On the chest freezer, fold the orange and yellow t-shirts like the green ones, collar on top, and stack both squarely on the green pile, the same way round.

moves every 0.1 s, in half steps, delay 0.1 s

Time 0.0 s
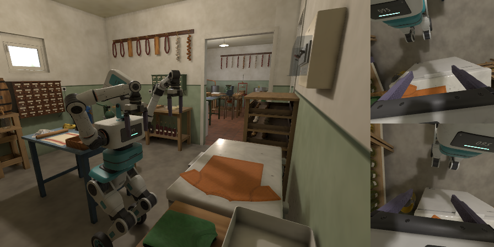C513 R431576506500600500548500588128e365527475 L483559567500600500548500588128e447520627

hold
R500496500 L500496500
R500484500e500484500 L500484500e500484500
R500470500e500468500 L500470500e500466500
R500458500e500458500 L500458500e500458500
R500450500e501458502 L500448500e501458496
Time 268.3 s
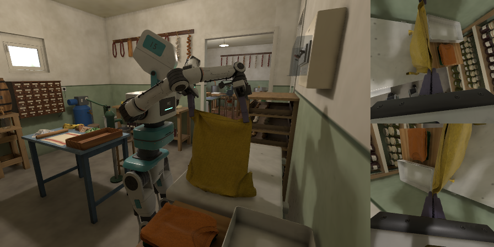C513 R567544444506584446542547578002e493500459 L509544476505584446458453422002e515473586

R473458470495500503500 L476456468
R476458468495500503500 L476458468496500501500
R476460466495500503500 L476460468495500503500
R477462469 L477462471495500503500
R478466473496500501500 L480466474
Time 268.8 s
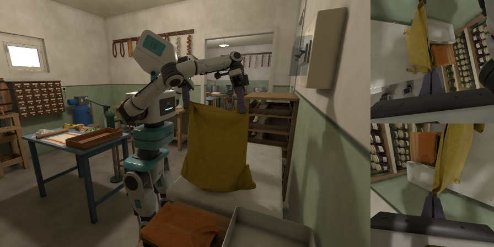C513 R559531434504582443541551576002e486493454 L501531466504582443459449424002e511472579

R483472479 L481472478498500501500
R486478484497500503500 L486478484498500501500
R491486489 L492486490496500501500
R495492495 L495492495
R499496498498500499500 L499496498
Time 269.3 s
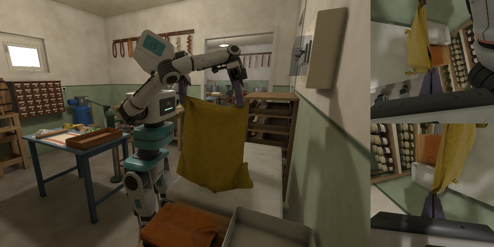C513 R556526430503581441540553575002e483491453 L498526462503581441459447425002e508471576

hold
hold
L500500500
B495500500
B481500500
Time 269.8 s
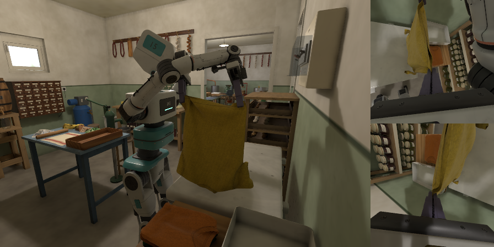C513 R555526430503581441540553575002e483491452 L498526462503581441459447426002e508471576

B466500500
B457500500
B458500500
B468500500
B484500500
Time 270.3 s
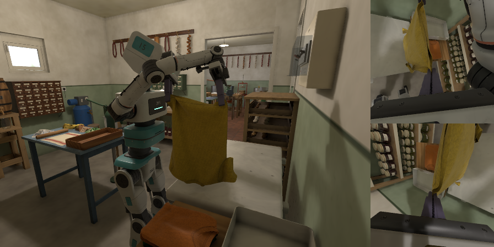C513 R535525438504580441541553575002e464491460 L477525470504580441459447426002e489471584

hold
hold
hold
hold
hold
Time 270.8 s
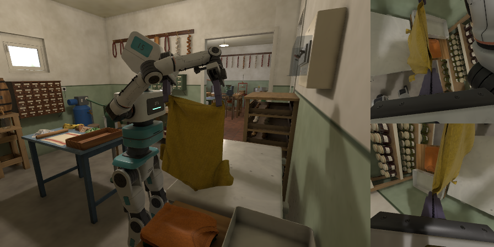C513 R536526438503581441540553575002e463491460 L478526470503581441460447425002e489471584

hold
hold
hold
hold
hold
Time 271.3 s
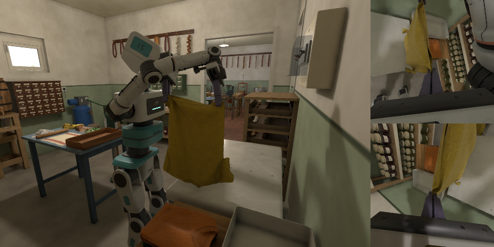C513 R536526438503581441540553575002e463491460 L478526470503581441459447426002e488471584

hold
hold
hold
hold
hold
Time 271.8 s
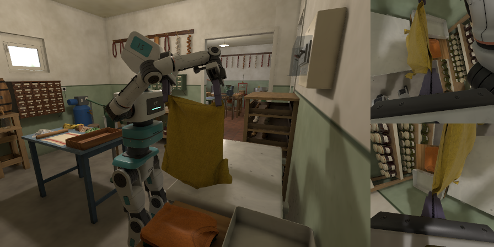C513 R536526438503581441540553575002e463491460 L478526470503581441459447426002e488471584

hold
hold
hold
hold
hold
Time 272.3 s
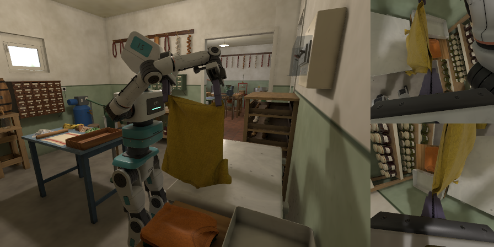C513 R536526438503581441540553575002e463491460 L478526470503581441459447426002e488471584

hold
hold
hold
hold
hold
